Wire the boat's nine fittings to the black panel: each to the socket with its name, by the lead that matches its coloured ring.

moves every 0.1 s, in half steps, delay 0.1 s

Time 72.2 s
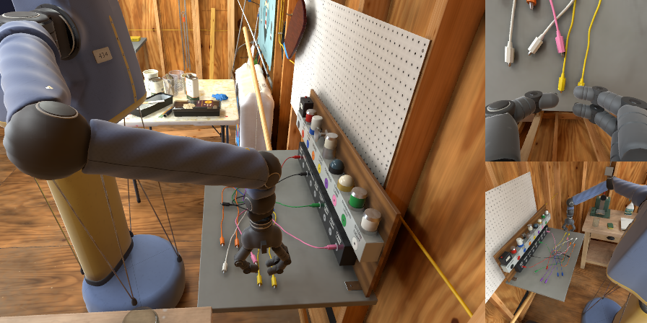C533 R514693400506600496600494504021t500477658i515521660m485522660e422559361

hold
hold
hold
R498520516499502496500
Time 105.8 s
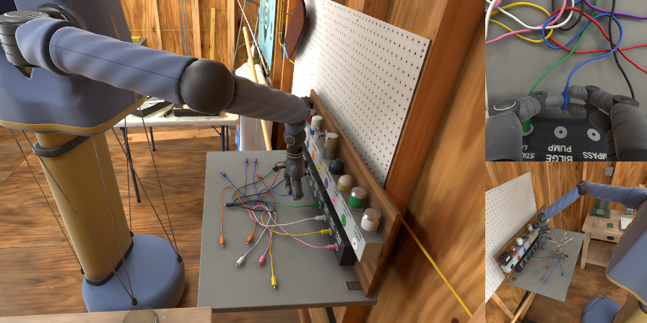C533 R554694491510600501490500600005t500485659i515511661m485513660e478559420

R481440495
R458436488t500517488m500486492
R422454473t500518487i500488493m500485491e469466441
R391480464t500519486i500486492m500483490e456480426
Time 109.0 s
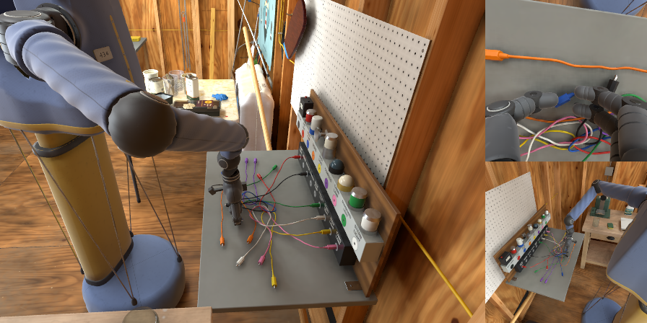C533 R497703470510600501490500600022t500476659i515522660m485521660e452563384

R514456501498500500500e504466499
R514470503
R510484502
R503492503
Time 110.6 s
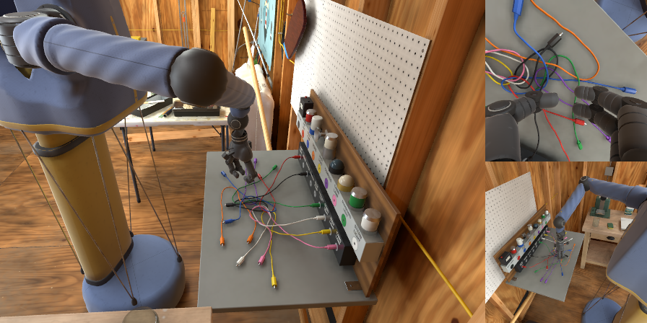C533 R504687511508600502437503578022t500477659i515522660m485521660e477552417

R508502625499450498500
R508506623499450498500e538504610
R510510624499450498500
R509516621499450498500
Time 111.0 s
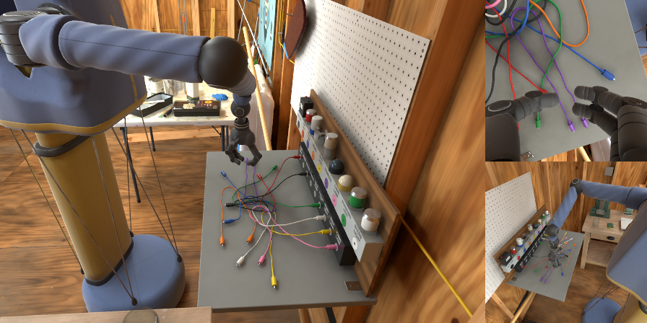C533 R507688538508600503412506548022t500477659i515522660m485521660e488551442

R506520612499454498500
R505520600499460496500e514512596
R505516577499470496500e509508576
R503510550500480498500e505508550
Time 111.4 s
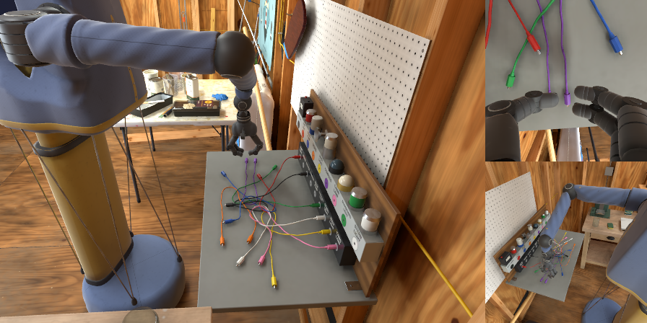C533 R509692563508600504401507514022t500477659i515522660m485521660e492553467

R500504525502490499500
hold
hold
R498498500500500500500
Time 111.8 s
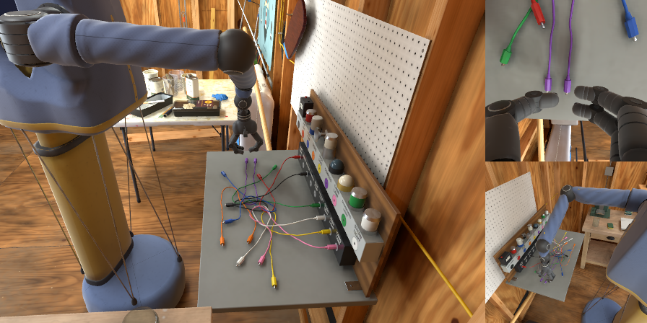C533 R510694570508600505400508505022t500477659i515522660m485521660e493554473

R498502500
R497522493499502494500
R497544487499504487500
R497546487499504487500
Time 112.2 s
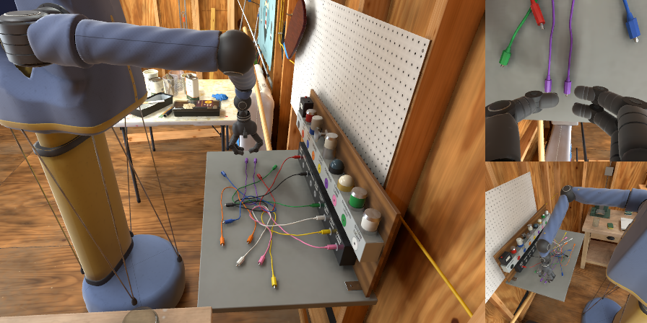C533 R510696569510599505401510505022t500477659i515522660m485521660e493555473

R496538491500502492500
R497532495
R499526498
R500514502
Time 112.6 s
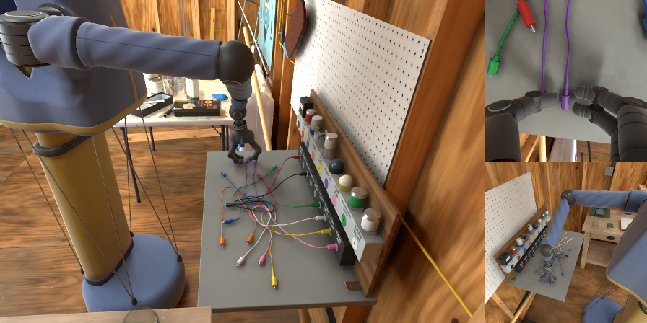C533 R509705567516599504401516507022t500477659i515522660m485521660e493562473

hold
hold
Rt500504500i500497501m500495500
R499500504t500505500i500496501
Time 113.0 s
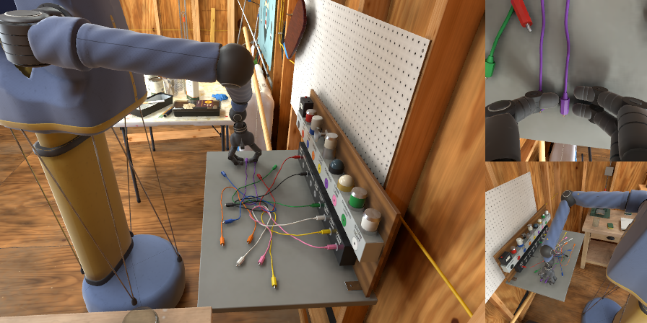C533 R509707566516599504401516507021t500477659i515521659m485521660e492563473

Ri500496501m500495500
Rt500504500i500496501m500495500
Rt500503500i500495501m500495500
Rt500504500m500495500
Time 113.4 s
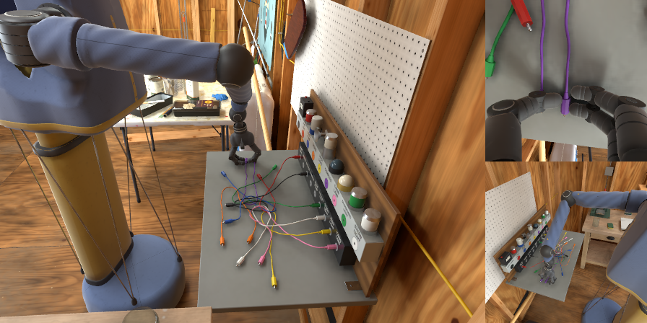C533 R510707567516599504402516507010t500483659i515516660m485515661e492563473

Rt500498499i500495500m500500499
Ri500495500m500501499
Ri500495499
Rt500499500i500495500
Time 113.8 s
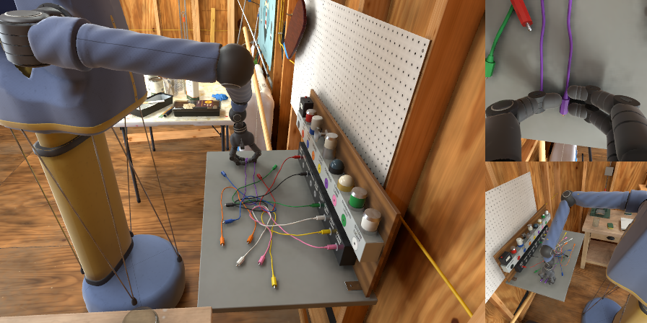C533 R510707567516599504401516507008t500481658i515510660m485514660e492563473

Ri500495500
Rt500504499i500498499m500498499
R500498502t500505499m500497499
Ri500499498
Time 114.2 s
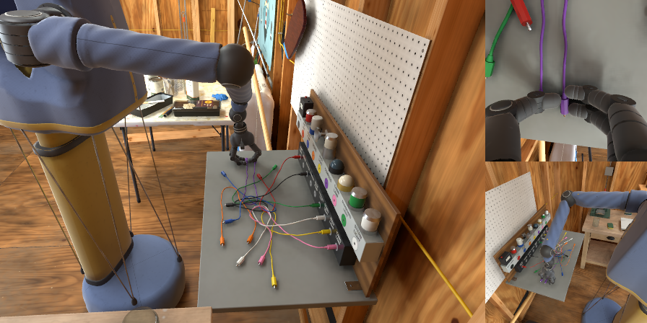C533 R510707567516599504401516507007t500481658i515507660m485514660e492563473

hold
Rm500497499
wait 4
R498500501
hold
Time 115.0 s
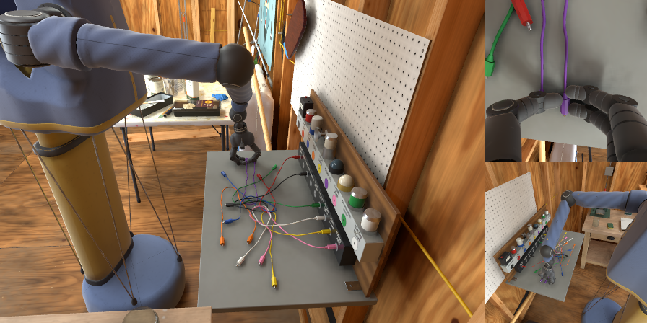C533 R510707567516599504401516507006t500483659i515508660m485514660e492563473

hold
R500482502e502482500
R500460498499502504500
R511436490501506513500
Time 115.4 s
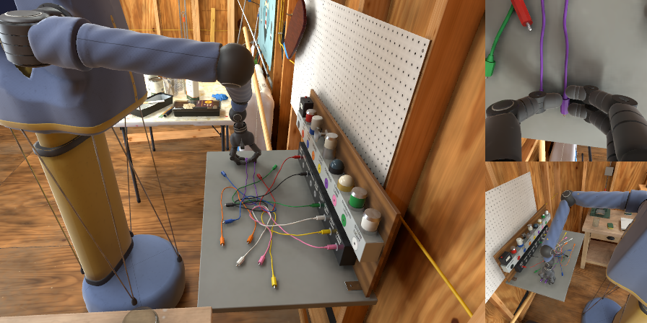C533 R510706567516599504401516507006t500483659i515508660m485514660e493562473

R524424477502514519500
R551436448503536515500
R574456423504556509500
R586470407503564505500e487498423
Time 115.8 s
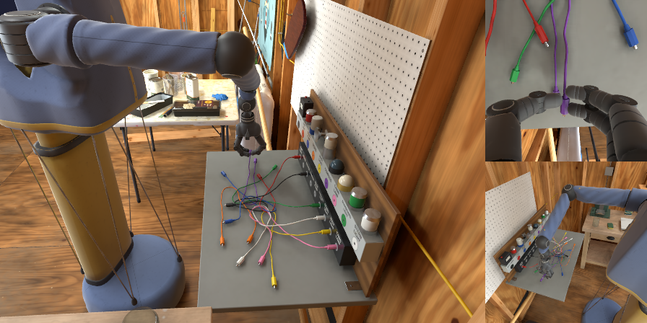C533 R515692561507600504402506521005t500483659i515508660m485513660e492554465

R588476406501566502500e487500433
R587478409502566500500e487506441
R585480409502566500500e486510445
R586482407502566500500e485510449
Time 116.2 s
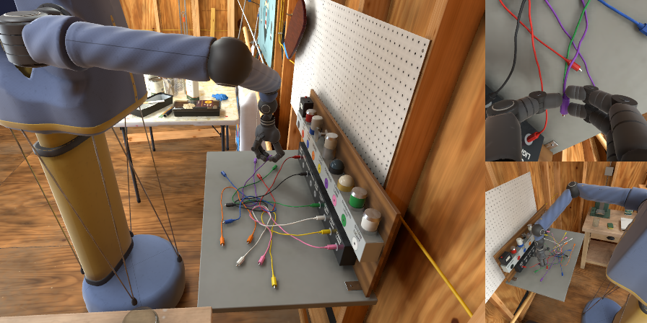C533 R534687540506600504424502565005t500483659i515508660m485513660e489554449

R580492406502568500500
R564514404502572499500
R544538408500572498500
R531550429500556498500
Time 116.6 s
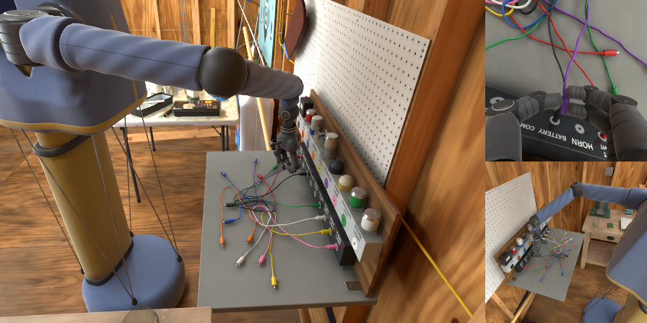C533 R551686519507600502468500595005t500483659i515508660m485513660e485558437

R526546459500536498500
R531530483499518498500
R533514498
R522502503499500498500
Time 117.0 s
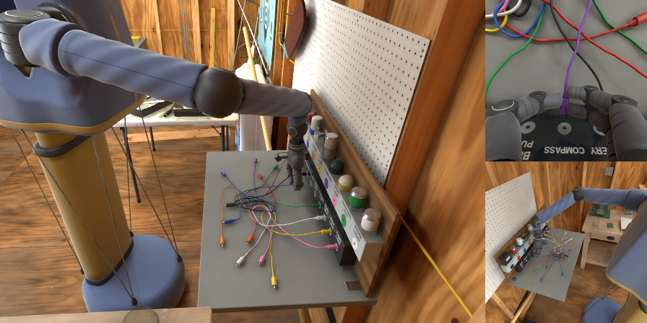C533 R559696507508600501498500600005t500483659i515508660m485513660e484567435

hold
hold
R498498501
R499498504e503498507
